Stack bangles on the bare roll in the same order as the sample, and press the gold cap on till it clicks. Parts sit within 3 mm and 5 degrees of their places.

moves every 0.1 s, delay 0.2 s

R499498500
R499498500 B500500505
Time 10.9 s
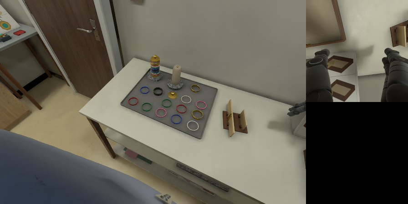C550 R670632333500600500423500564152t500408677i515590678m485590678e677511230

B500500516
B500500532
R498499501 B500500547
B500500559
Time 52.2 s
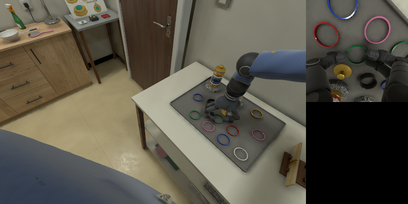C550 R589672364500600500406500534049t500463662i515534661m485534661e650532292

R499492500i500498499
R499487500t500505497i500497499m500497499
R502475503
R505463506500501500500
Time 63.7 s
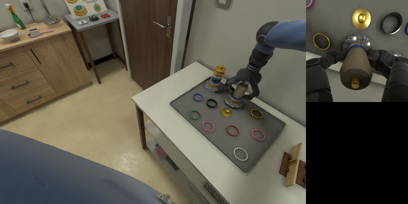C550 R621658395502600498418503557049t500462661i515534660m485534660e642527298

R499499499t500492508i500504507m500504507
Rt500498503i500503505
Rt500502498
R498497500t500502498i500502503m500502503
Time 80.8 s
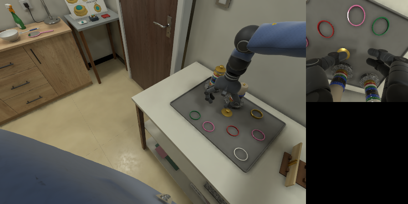C550 R585654375502600500418502557052t500463667i515537667m485537667e643523296

R452519490501500501500i500501499m500501499e484519518
R461517492t500499499
R473514495
R486508497
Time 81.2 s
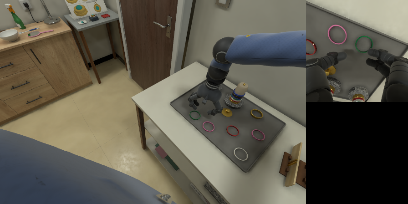C550 R565663371501600500418501557053t500461664i515537665m485537665e637530303

hold
hold
R499499500
R499500500
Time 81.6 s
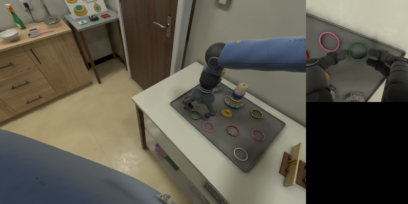C550 R560666370501600500418500557053t500461664i515538665m485537665e634534306

R498506501
R498511501
R498513501
R499511500
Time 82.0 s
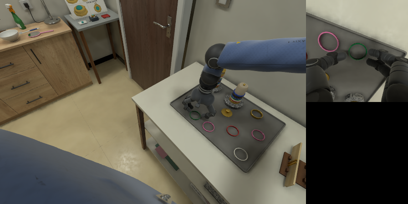C550 R560668370500600500418500557053t500461664i515538665m485537665e634534307

R499509500500500500500
R499506500
hold
hold
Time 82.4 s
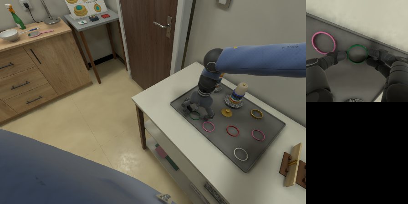C550 R560672370500600500418500557053t500461664i515538665m485537665e634538307

Rt500502497i500496495m500496495
Rt500504495i500495495m500495495
Rt500502497i500495496
Rt500498502i500501500m500501500
Rt500501503i500498500m500499500
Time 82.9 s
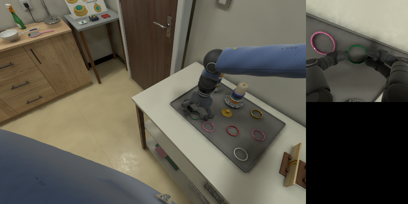C550 R560673370500600500418500557048t500463660i515535661m485534661e634539308

hold
Rt500504499i500497499m500498499
R498498500i500497498
R498496500
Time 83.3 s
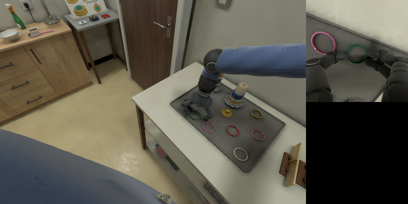C550 R560673370500600500418500557049t500462663i515535661m485534661e634539308

R499492500m500497499
R500488500t500504498i500496499e501491498
R503478501e502484496
R508469503t500505497i500495499m500496499e504478493
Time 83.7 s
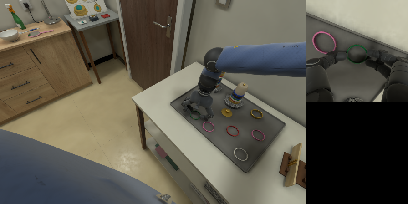C550 R560671370500600500418500557048t500463662i515535660m485534660e634538307

R520463508
R530463512499500500500t500507497i500494498m500495498
R537464515
R539467516499500499500
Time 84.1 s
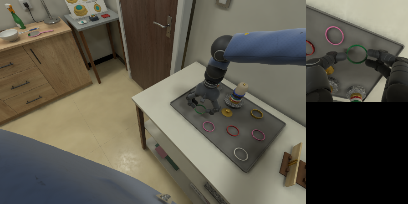C550 R566658372500600500418500557049t500463661i515534660m485534660e636529304

R541470517t500508497i500493498m500494498
R542472517e505482490
R543474517499500499500t500510496i500492497m500493497e504484491
R544476517499500498500e501486494
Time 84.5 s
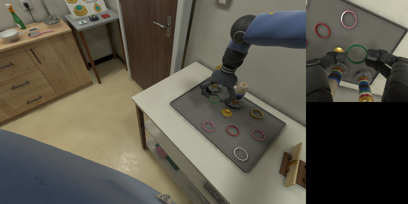C550 R583645379501600499418501557049t500463661i515534660m485534660e640520298

R544478518e501490495
R545480519t500511495i500491497m500492497e500492497
R546484519e499495499
R544488518e498498501
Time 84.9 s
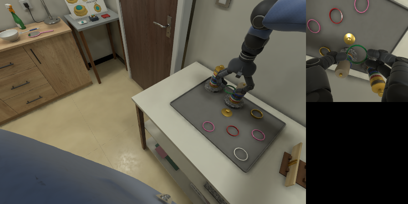C550 R602635387502600498418502557049t500463661i515534660m485534660e642513294

R535494514
R525499510
R512500505
R503499501
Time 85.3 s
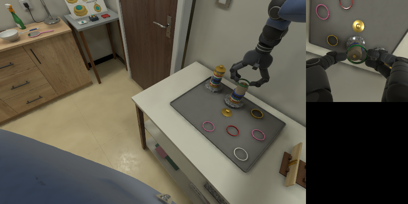C550 R619632394501600498418502557049t500463661i515534660m485534660e641511293

hold
R498499499500500499500
hold
R499503500
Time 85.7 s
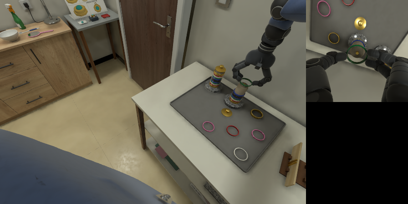C550 R621632394502600498418503557049t500463661i515534660m485534660e641512294

R499506501
R498510500
R498513500
R499517500
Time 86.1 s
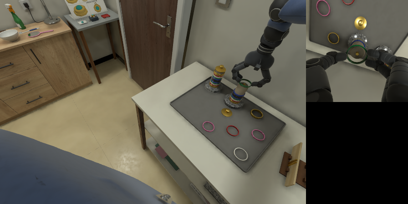C550 R621634395502600498418503557049t500463661i515534660m485534660e641513294

R499519500
R498522499
R498522499t500509497i500493498m500493498e499515506
R499517500t500503499i500498499m500498499
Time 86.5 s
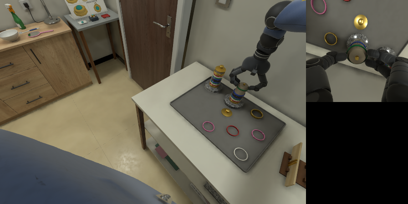C550 R621642395502600498418503557049t500463661i515534660m485534660e642518295

R499511500t500499501i500501501m500501500
R498505499t500498503i500502504m500502502
Rt500497505i500504506m500504504
Rt500493509i500504507m500505507
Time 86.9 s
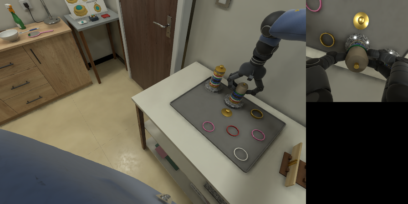C550 R621649395502600498418503557049t500462662i515535661m485534660e642522297

Ri500504506m500504507
Rt500496503m500503505
R499499500t500501499
R499497500t500500499i500502503m500502504
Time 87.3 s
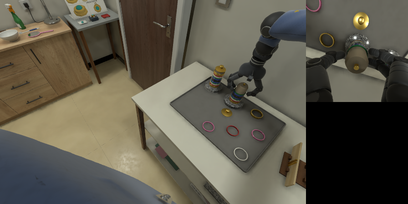C550 R621649394502600498418503557062t500455671i515541669m485540668e642522297

R498489499t500501501i500502504m500503505
R496481496t500501501i500502503m500502503
R489483485t500501501
R481490471t500502498i500496493m500495493e512492485
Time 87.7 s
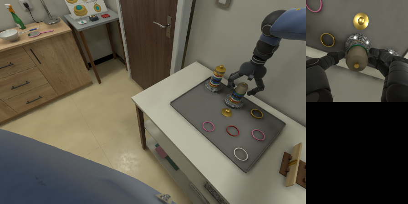C550 R621647394502600498418503557065t500455671i515543673m485543673e642522296

R479500458t500505492i500495492e518494479
R481506450t500504494i500497496m500497496
R484511446t500503499i500499502m500499502
R486513445t500499501i500499498m500499498
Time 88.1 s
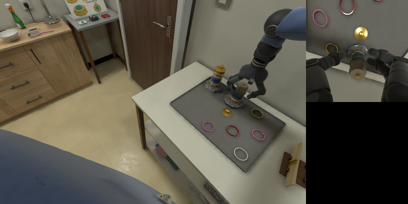C550 R614644381503600499418503557056t500460666i515539667m485539667e647517289

R488514445500500501500t500501500i500499499m500499499e524507471
R489514445t500503501i500495498m500496498e523506470
R490514445t500500498i500500499m500500499e522509471
R490515446499500502500t500501499i500499499m500499499e522511470
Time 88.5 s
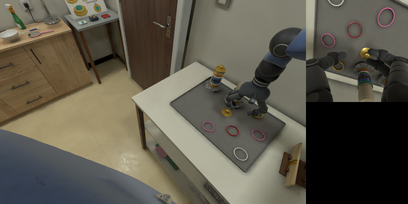C550 R609650358503600500418503557054t500461666i515538666m485537667e658518277

R491516446t500498498i500502499m500502499
R491517446500500501500
R491518447t500499499
R492518450e517514473
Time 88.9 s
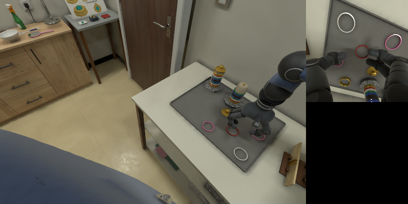C550 R605657336501600500418501557053t500462664i515537665m485537666e667521265

R494516460499500501500e511512481
R496513472e509510485
R497508486
hold
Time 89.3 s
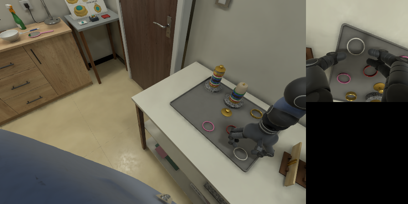C550 R603664318501600500418500557054t500461664i515538665m485538665e673527255

hold
R499498500
R499499500
R499505500
R499512500
